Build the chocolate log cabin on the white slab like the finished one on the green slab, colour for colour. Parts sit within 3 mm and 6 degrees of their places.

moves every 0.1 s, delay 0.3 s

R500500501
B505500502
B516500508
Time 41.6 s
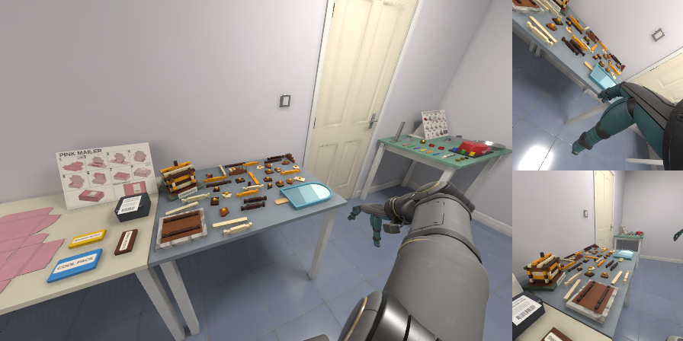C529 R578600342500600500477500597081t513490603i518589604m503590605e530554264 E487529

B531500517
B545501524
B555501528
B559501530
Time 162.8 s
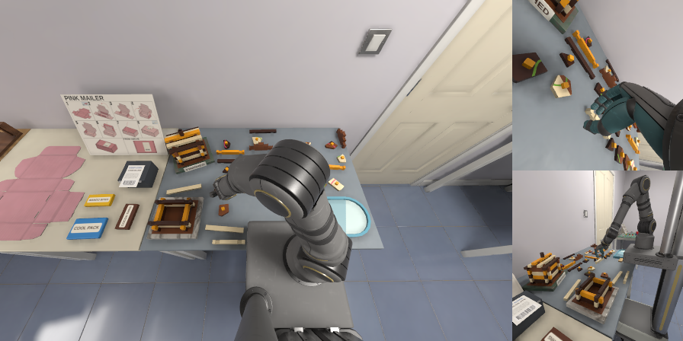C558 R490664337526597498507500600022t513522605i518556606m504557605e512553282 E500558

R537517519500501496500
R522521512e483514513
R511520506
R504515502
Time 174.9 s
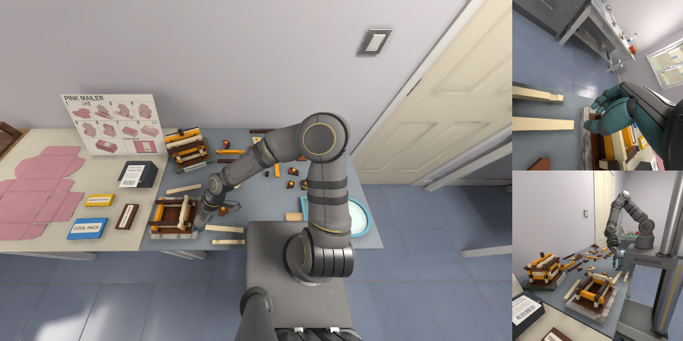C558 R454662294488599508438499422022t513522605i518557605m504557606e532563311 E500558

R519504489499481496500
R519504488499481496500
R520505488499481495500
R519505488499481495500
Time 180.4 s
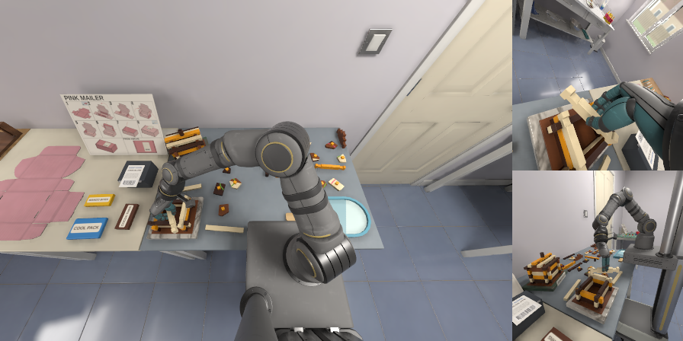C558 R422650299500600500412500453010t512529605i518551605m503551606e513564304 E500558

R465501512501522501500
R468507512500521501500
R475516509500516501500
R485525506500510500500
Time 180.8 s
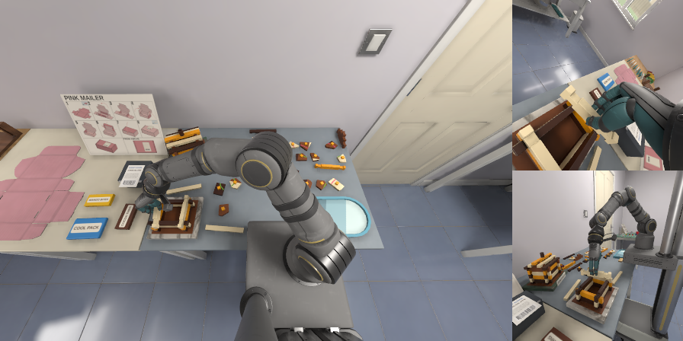C558 R409649304501600500402501480010t512529605i518551605m503551606e504566298 E500558

R494525503501505500500
R499519502
R501511501
R501506500
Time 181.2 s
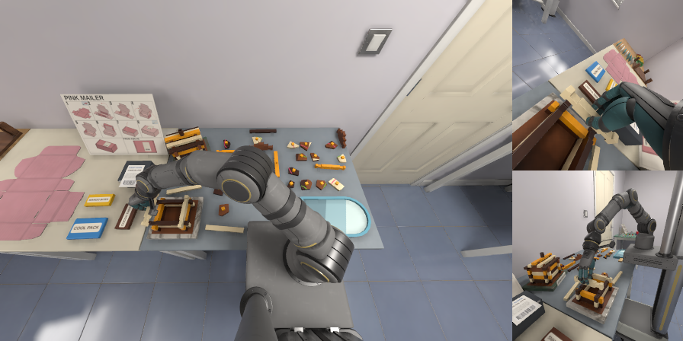C558 R401655307500600500400500498010t512529605i518551605m503551606e495571294 E500558

hold
R501500500
hold
hold
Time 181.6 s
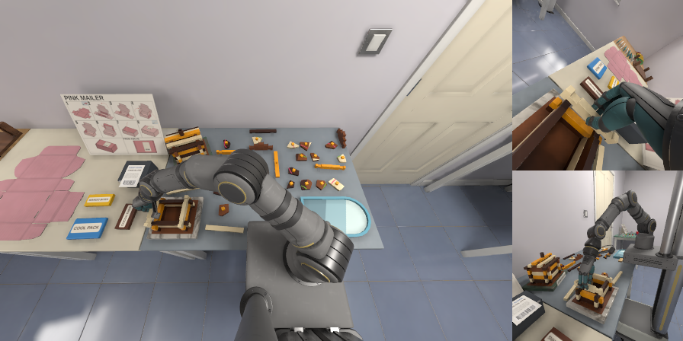C558 R400659307500600500400500499010t512529605i518551605m503551606e493574294 E500558

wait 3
R502501500501499501500
R503504500502497501500
R503508500
R502510500
R501511501
R501509501
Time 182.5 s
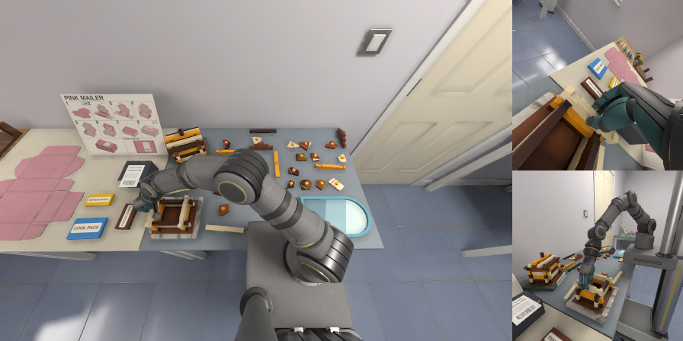C558 R401660307500600501400500498010t512529605i518551605m503551606e493574294 E500558

hold
hold
hold
hold
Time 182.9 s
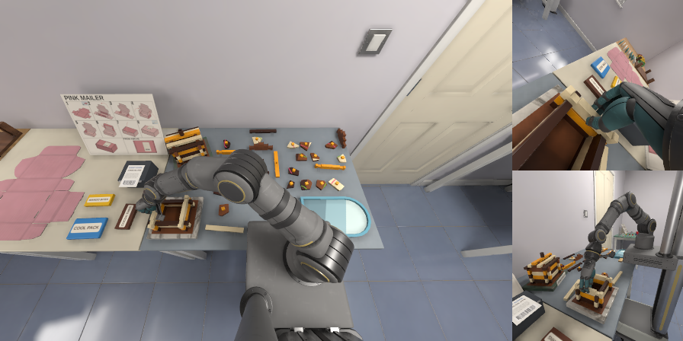C558 R401664307500600502400500496010t512529605i518551605m503551606e492576295 E500558

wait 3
Rt500504499i500497499m500498499
Rt500499500i500499500m500499500
Ri500501500m500501500
Rt500499500i500502500m500502500
Rt500498500i500503500m500503500
Rt500497500i500503500m500503500
Rt500495500i500504500m500504500
Ri500502500
hold
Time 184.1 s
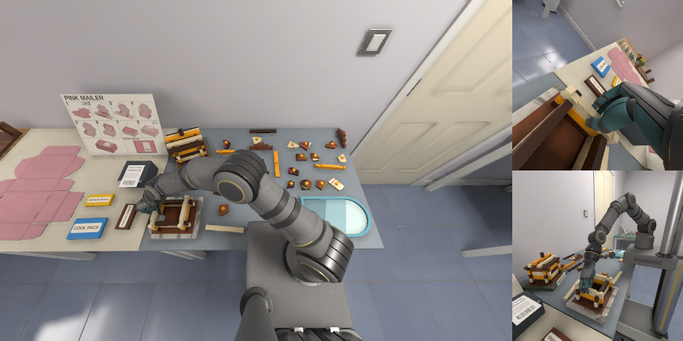C558 R401664307500600502400500496014t512526605i518553605m503553606e492576295 E500558

hold
hold
hold
R501495500
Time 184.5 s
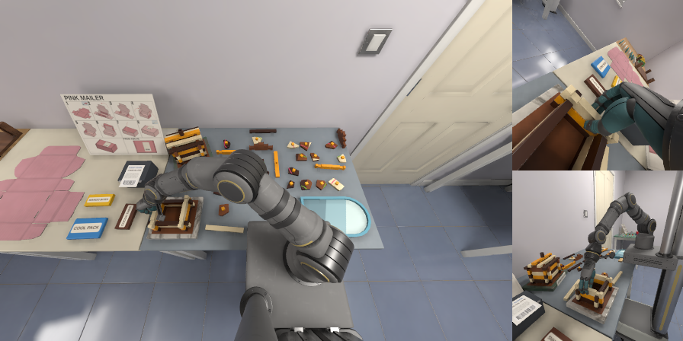C558 R401664307499600502400500496022t512522605i518556605m503557606e492576295 E500558

R501488500
R505481506500503501500
R512478517500508501500
R521482529499514500500
R528490537499519500500
R532498542499522500500
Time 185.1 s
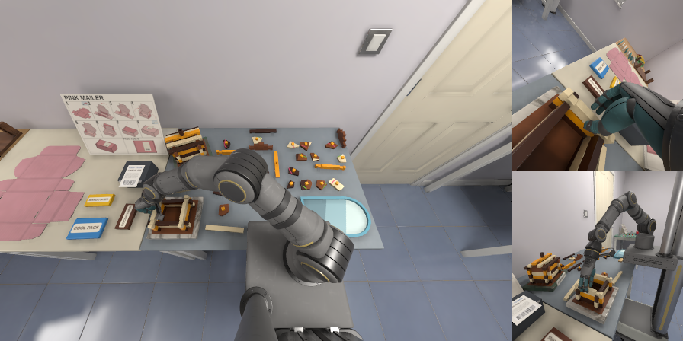C558 R401661307499600502400499497022t512522605i518556605m503557606e493574295 E500558

R533503545500523500500
R533505546500523500500
R533505546500523499500
R534505545500523499500
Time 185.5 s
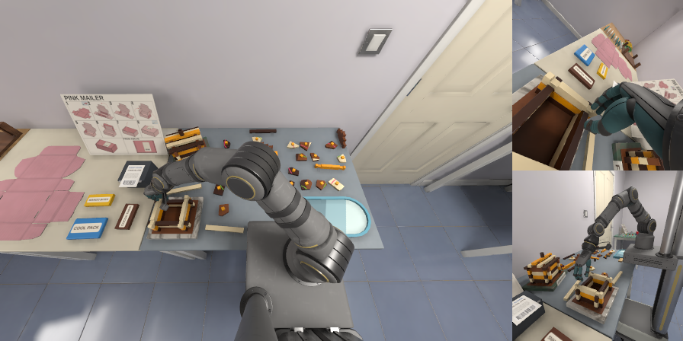C558 R410657319499600502402499518023t512522605i518556605m503557606e498568294 E500558

R534505545500523500500
R533505545500523500500
R533505545500523500500
R533505545500523500500
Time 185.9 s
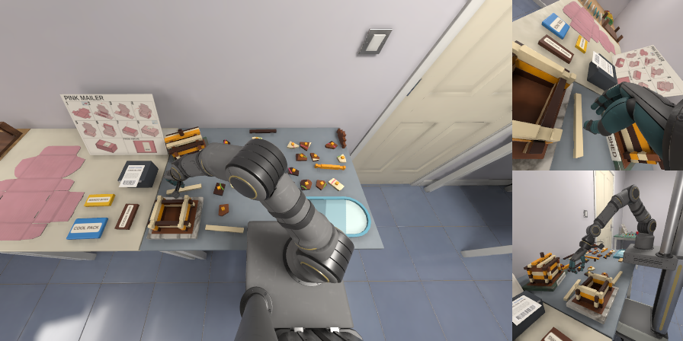C558 R421659335500600501411500545023t512522605i518556605m503557606e500566293 E500558

R534505545500523500500
R534506545500523500500
R534506545500523500500
R533505545500523500500
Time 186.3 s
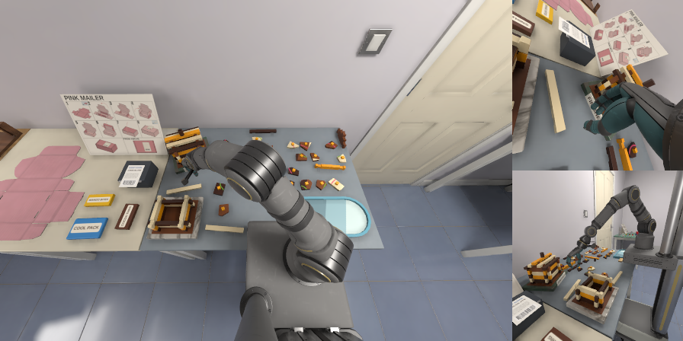C558 R433661351500600501427500568023t512522605i518556605m503557606e499566292 E500558

R533505545500523500500
R533505545500523500500
R533505545500523500500
R533505545500523500500
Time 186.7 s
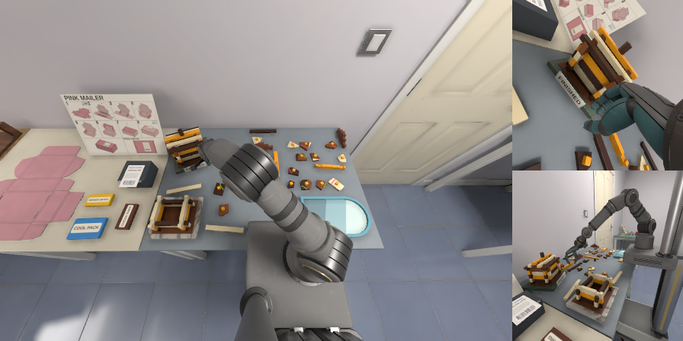C558 R444663367500600500449500586023t512522605i518556605m503557606e496570294 E500558

R533506544501523500500
R529511539501520500500
R522517530501515500500
R515521520500510500500e494528511
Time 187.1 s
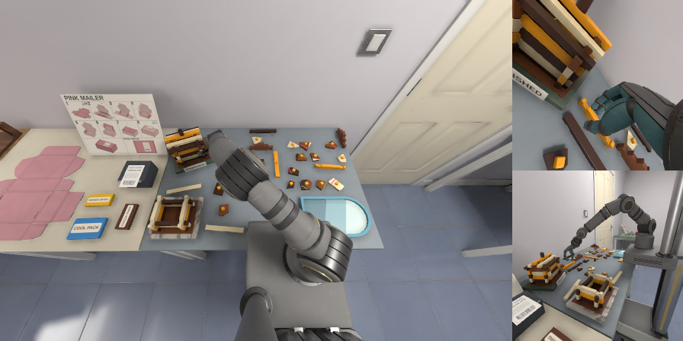C558 R456665383500600499476501597023t512522605i518556605m503557606e493577298 E500558

R508521510
R503516503
R501509500
hold
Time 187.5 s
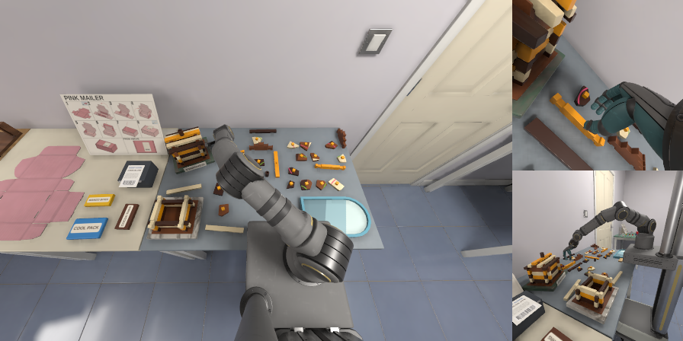C558 R464671395500600500497500600023t512522605i518556605m503557606e490588303 E500558

hold
hold
hold
hold
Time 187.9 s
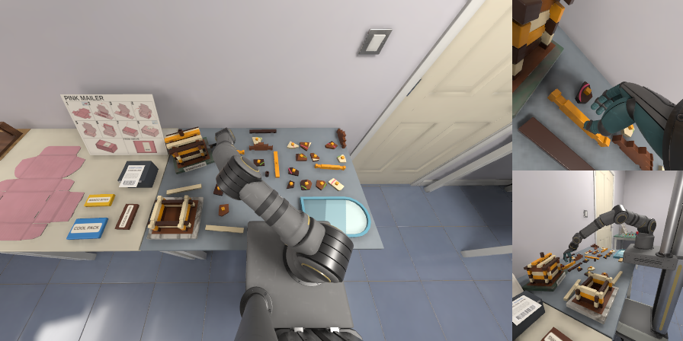C558 R465675396500600500498500600023t512522605i518556605m503557606e489592304 E500558

hold
R500505500
R500511499
R499517499
R500517500500501501500t501505500i500497500m500496500
R500514500t501507500i500495500m500494500
R501509500t500507500i500494500m500494500
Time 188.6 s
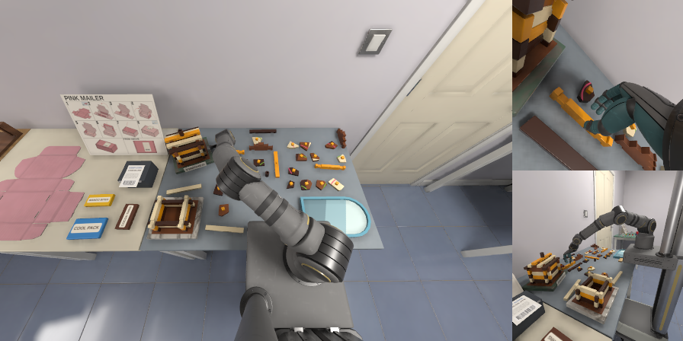C558 R465678396500600500498500600023t512522605i518556605m503557606e489593304 E500558

Rt500506500i500494500m500493500
Rt500501499i500494499m500498499
Rt500505498i500498499m500498498
Rt501510496i499496498m500498498
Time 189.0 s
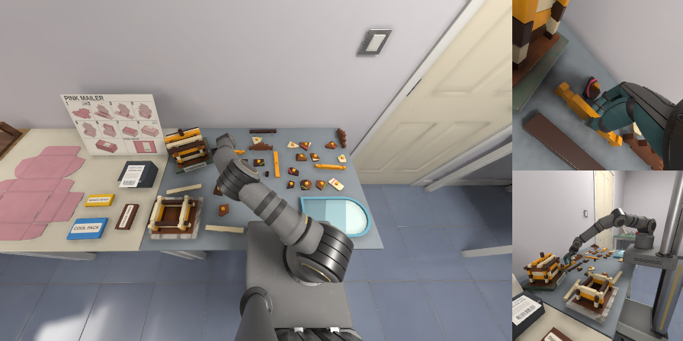C558 R465682396500600500499500600012t513527605i518552606m503552606e489596305 E500558

Rt501512497
Rt501510497m500497499
hold
R501498500t501508498i500494498
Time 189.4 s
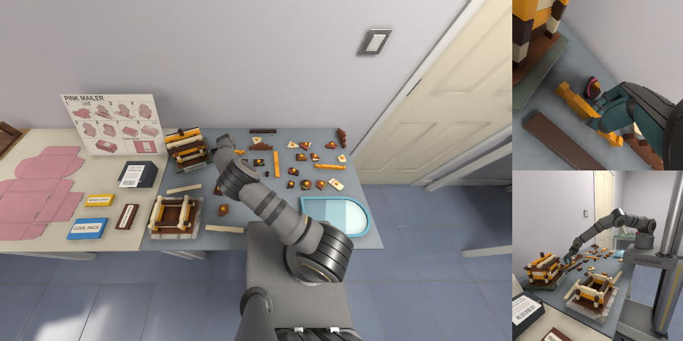C558 R465682396500600500499500600010t513528604i518550605m503551605e489596305 E500558

R501492500
R501484499
R502473494
R503465485
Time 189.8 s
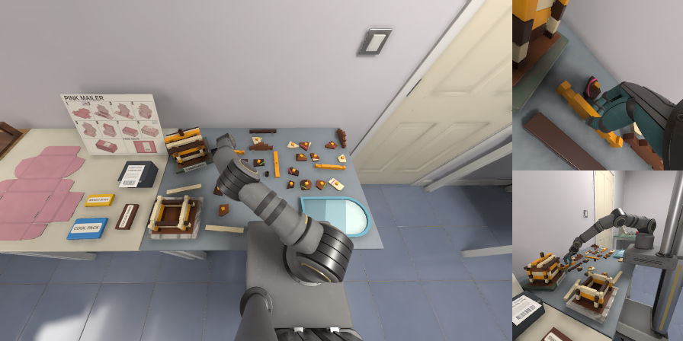C558 R465682396500600500499500600010t513528604i517551605m503551605e489596305 E500558

R505465468
R505471452
R500478441
R493482438
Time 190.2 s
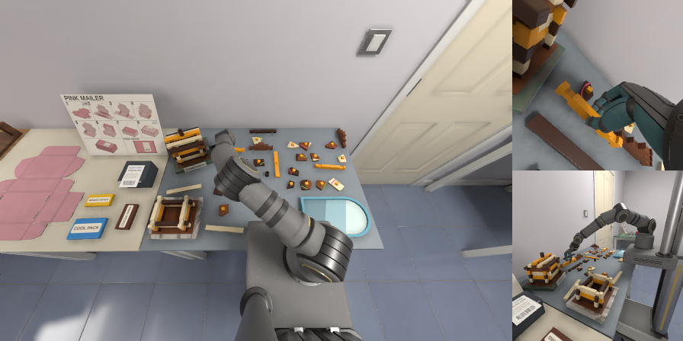C558 R465673392499600500499500600010t513528605i518551605m503551605e489590302 E500558

R484484439500500499500
R476485441
R468485445
R461484449
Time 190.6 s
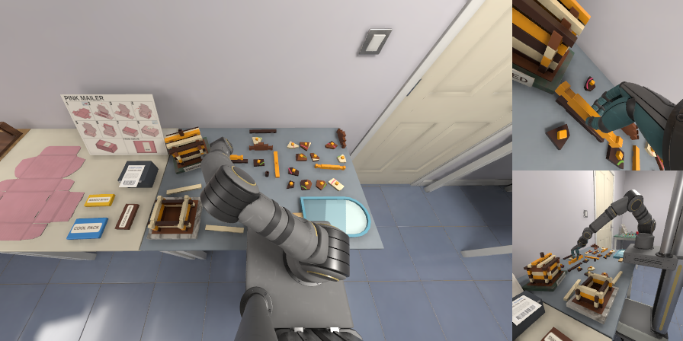C558 R464665372499600500499500600010t513528605i518551605m503551605e488576286 E500558

R456484454
R453485457499499500500
R451485460
R450485461e494517475
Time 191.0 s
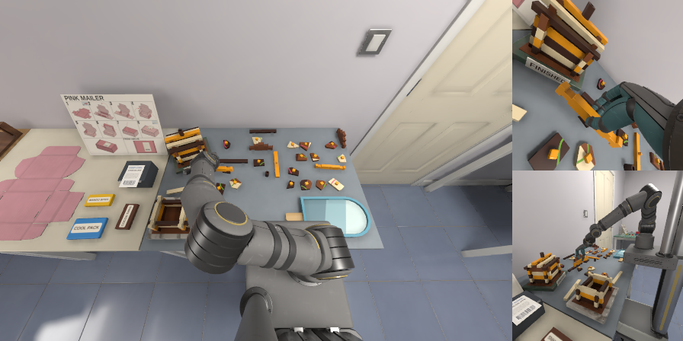C558 R452659353500600500499500600010t513528605i518551605m503551605e485573267 E500558

R449485461500500500500t500509497e493519478
R450486459
R453486458
R458490458e497510494
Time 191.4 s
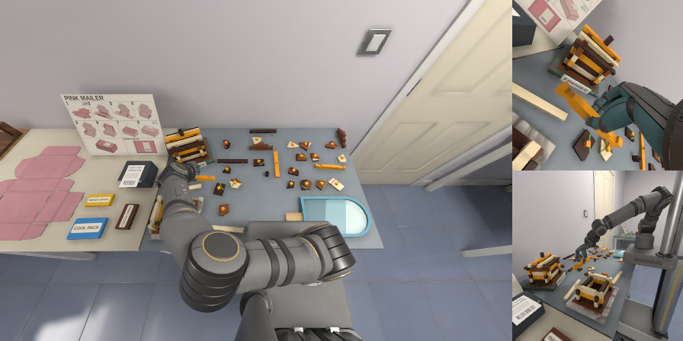C558 R434654338500600500498500600010t513528605i518551605m503551605e484577256 E500558

R469500466
R480512476
R491517488
R497516496
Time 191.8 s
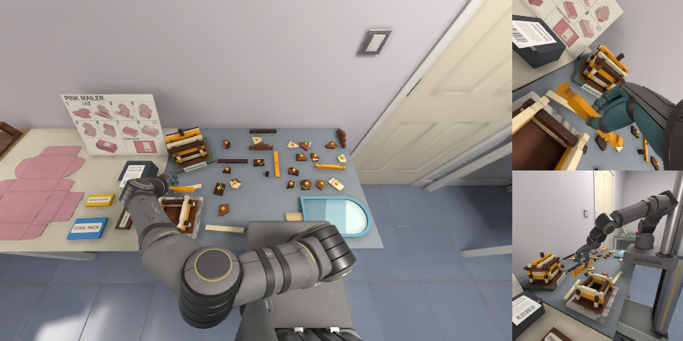C558 R418650323500600500498500600010t513528604i518551605m503551605e482583251 E500558

R501510500
R501506501
R501503501
hold
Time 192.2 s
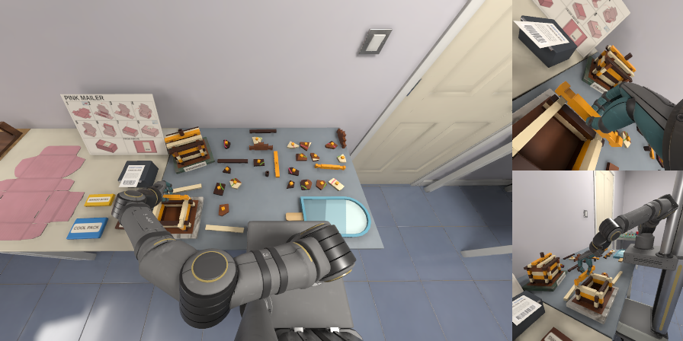C558 R414655318500600500498500600010t513528604i518551605m503551605e480587250 E500558

hold
hold
hold
hold
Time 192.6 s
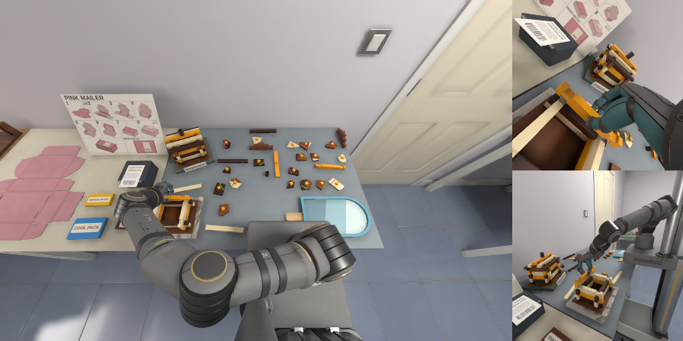C558 R414657319500600500498500600010t513528604i518551605m503551605e480587250 E500558

hold
R501501501500499500500
R501503501499499500500
R501507501
R500509501
R500509501
R501508501
hold
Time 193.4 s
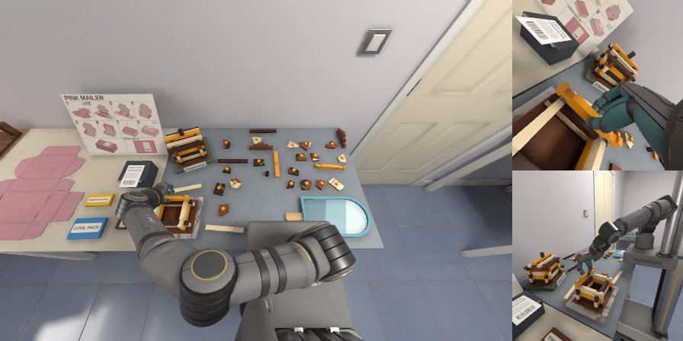C558 R414658319500600499497501600010t513528604i518551605m503551605e480588250 E500558

hold
R501500501
hold
hold
